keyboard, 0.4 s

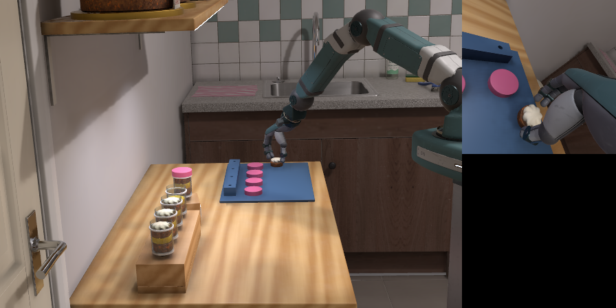R 128 605 2172, 0 100 0, -59 0 81, 49, tips 15 15 124, 21 78 125, 4 79 125. Base. Camera 643, -1 26 96, 100 3 0

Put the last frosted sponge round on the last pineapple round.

> f9
